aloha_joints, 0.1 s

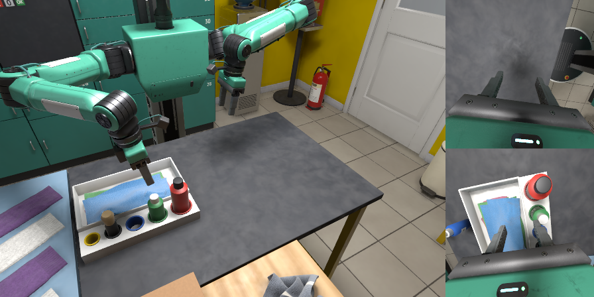R joints 103 45 -96 82 -74 88 -52, 671 -273 153, 0 17 -99, 100 0 0, 55. L joints 122 33 -108 114 -63 71 -17, 491 68 183, 1 -17 -98, -100 0 -1, 66. Torso joints 502. Base. Camera 1254 -341 667, -70 36 -61, 45 89 1
[2.137, 0.578, -1.885, 1.981, -1.097, 1.234, -0.292, 0.60, 1.798, 0.779, -1.669, 1.438, -1.292, 1.544, -0.909, 0.50, 0.502, 0.000, 0.000, 0.000]

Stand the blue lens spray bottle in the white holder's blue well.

[2.137, 0.578, -1.885, 1.981, -1.097, 1.234, -0.292, 0.60, 1.808, 0.854, -1.660, 1.585, -1.290, 1.543, -0.835, 0.50, 0.502, 0.000, 0.000, 0.000]
